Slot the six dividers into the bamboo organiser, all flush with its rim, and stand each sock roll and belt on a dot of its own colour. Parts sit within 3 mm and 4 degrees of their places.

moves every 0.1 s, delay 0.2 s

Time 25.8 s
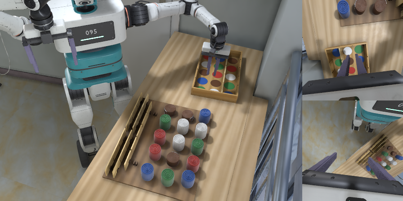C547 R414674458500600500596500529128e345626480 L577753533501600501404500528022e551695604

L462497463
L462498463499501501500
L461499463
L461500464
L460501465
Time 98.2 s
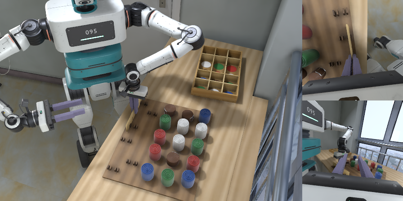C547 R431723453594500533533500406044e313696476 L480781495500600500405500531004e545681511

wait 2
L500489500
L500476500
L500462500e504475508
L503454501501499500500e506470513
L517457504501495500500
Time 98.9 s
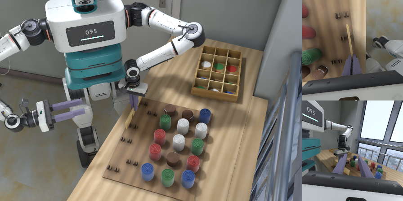C547 R431723453594500533533500406044e313696476 L480774495500600500405500531004e546678512

L533467507501491500500
L545481510500488500500
L551492512500487499500
L553498514501486499500
L553500515501485499500e514513561
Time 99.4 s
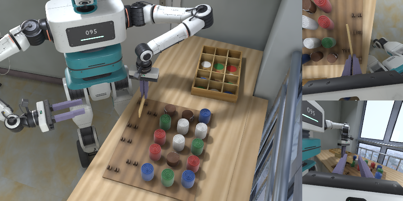C547 R431723453594500533533500406044e313696476 L495756498499600499401499517004e557668532

L553501516500484499500e508516562
L553500518500484499500e502519561
L552500521501484499500
L551501522501484499500
L551501524501484498500
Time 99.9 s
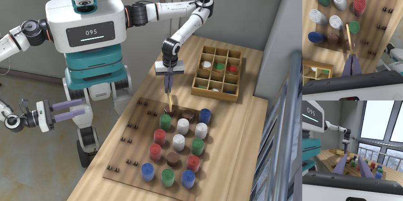C547 R431723453594500533533500406044e313696476 L524756507499600499401499488004e564677567

L550500526501483498500
L549501529501483499500
L548501530501483499500
L547500532501482499500
L545500534501482499500e482515526
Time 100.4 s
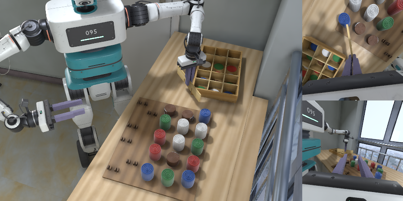C547 R431723453594500533533500406044e313696476 L551756521499600499409499458004e557691594

L543501536501482499500e482515523
L542500538501482499500e484510519
L540500540501483499500e485509516
L538500541501483499500e487502515
L536500543501482499500e488493516
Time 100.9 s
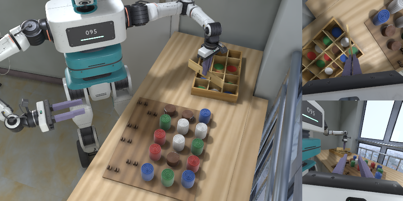C547 R431723453594500533533500406044e313696476 L574756540499600499428499430004e547698608

L534500544501482499500e489496513
L531501546501483499500e489501511
L528503547501483499500e489502510
L525510546501484499500e491502508
L522516540501486499500e492504506
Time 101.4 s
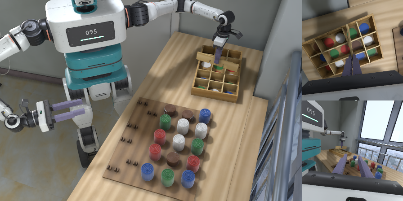C547 R431723453594500533533500406044e313696476 L592756564499600499455499411004e540699616

L515521527501491499500
L508521513501495499500
L503514505
hold
hold
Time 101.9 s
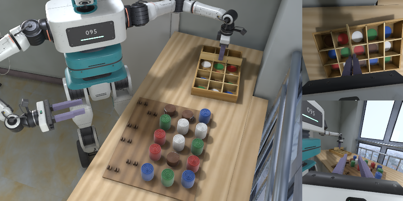C547 R431723453594500533533500406044e313696476 L601766580500600500472500404004e537700619

hold
L500504499
L500508499
L500509499
L500508499
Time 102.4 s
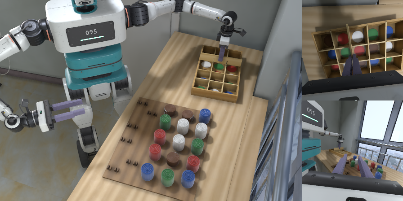C547 R431723453594500533533500406044e313696476 L601767579500600500472500404004e537700619

L500508500
L499508500
Le499505499
hold
hold
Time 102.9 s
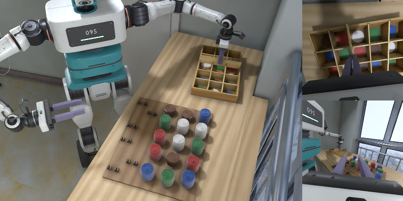C547 R431723453594500533533500406044e313696476 L601772579500600501473501404004e537701619

hold
L500509499
L500517499
L500519499
L500517499
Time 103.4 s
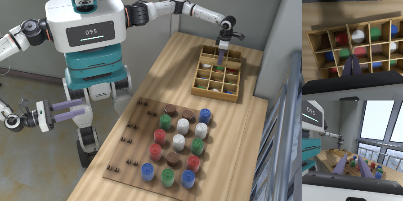C547 R431723453594500533533500406044e313696476 L600774580500600501473501404004e537702618

L500513499
L500509499
L500505499e499505499
hold
hold
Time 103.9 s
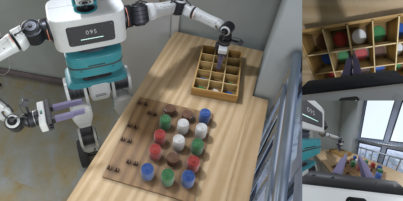C547 R431723453594500533533500406044e313696476 L601782579500600501473501404004e537703618

L500501499500500500518
hold
hold
hold
hold
hold
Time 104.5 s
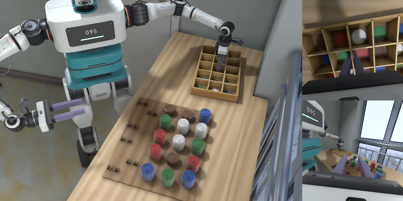C547 R431723453594500533533500406044e313696476 L601782579500600500472500404022e537704617

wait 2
L499489501500500500540
L499476500500500500540
L497463496500500500540e499492504
L492456491500499501537e499494503
L482460481500498501500
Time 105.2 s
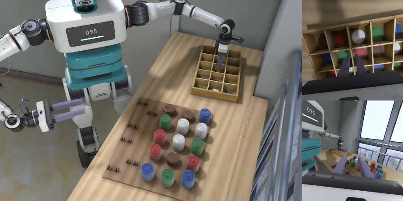C547 R431723453594500533533500406044e313696476 L600777579500600500472500404030e536703618

L473468471500497501500
L467478464500497500500e502487502
L464486461500496500500e505490498
L463491460500496501500
L463494459499496501500
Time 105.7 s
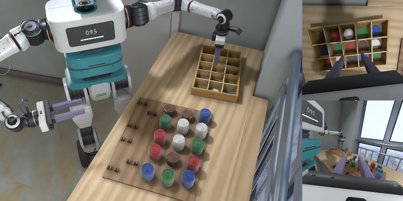C547 R431723453594500533533500406044e313696476 L589758567501600500476500403067e536698620

L463496458500496501500e514498488
L462497458500496501500e517499484
L462498459499496501500e519495480
L463499459499496501500e521492478
L463501459499496501500e524489470
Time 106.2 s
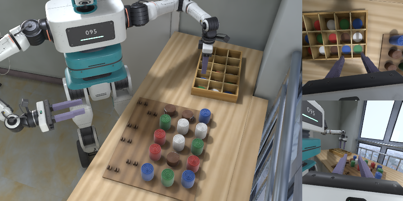C547 R431723453594500533533500406044e313696476 L569754545501600501484501401067e542696614

L463503459500496501500e525489467
L463504459500496501500
L463505459499496501500
L463508460499496501500
L463509460499496501500
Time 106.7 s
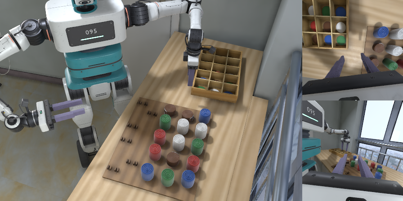C547 R431723453594500533533500406044e313696476 L548755522501600501492501400067e556690597

L465512460499496500500
L468515463499497500500
L476517472499498501500
L485516482499498501500
L493510491
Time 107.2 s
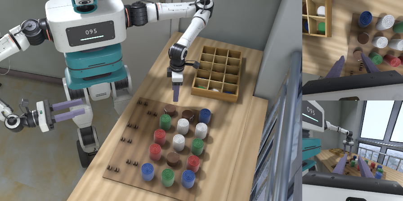C547 R431723453594500533533500406044e313696476 L529761502501600501499501400067e564679565

L498504497
hold
hold
L500500500500497500500
L501502500500493500500
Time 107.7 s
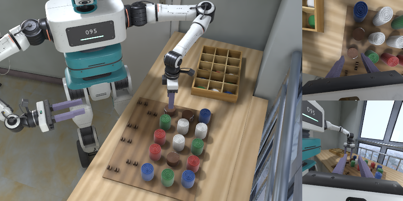C547 R431723453594500533533500406044e313696476 L524765497500600500500500400067e564678557

L501504500500490500500
L500508500500488500500
L500518500499491500500
L500528500500496500500
L500526500500499500500
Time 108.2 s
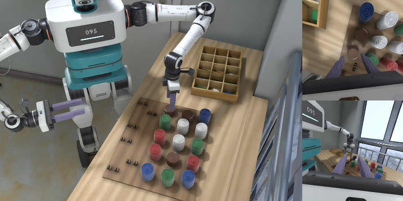C547 R431723453594500533533500406044e313696476 L525767497500600500515500401067e564679557

L500519500
L500510500
hold
hold
hold
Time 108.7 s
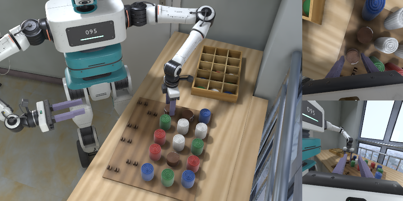C547 R431723453594500533533500406044e313696476 L524779497500600500518500402067e564682554

L500499500500500500484
hold
hold
hold
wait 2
L500500500500500500496
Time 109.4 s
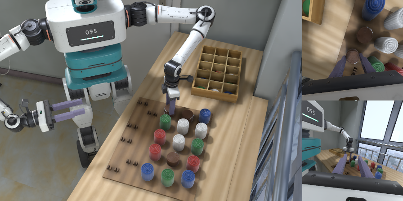C547 R431723453594500533533500406044e313696476 L524778497500600500518500402055e564682554

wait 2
Re500501500 L500489500e500494503
L500476500e500490506
L500462500
L502454502
L513459514500498500500
L525471526500496500500
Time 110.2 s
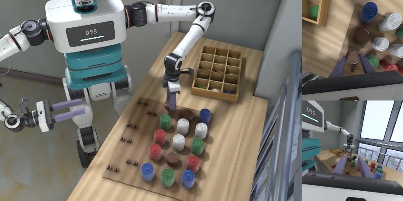C547 R431723453594500533533500406044e313696476 L525766497500600500518500402055e564679557

L532484535501496500500
L536494539501495500500
L537499541501495500500
L536500542501495499500e479522553
L535500543501495499500e475523548
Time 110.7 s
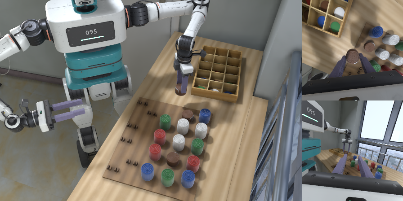C547 R431723453594500533533500406044e313696476 L540755513499600499526499403055e561684583

L534501544501495499500e472521544
L533501545501494500500e471517539
L532501546501494500500e471512534
L530500547501495499500e471508530
L529501548501495499500e472497529
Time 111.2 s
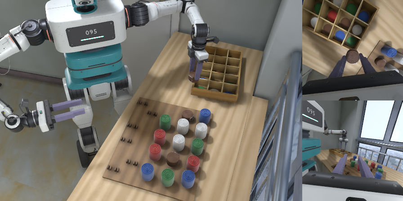C547 R431723453594500533533500406044e313696476 L559755537499600499535500406055e547696609

L528501548501494499500
L526501548501494499500
L524504548500495500500
L522507545500495500500e480503513
L516512532e487505507
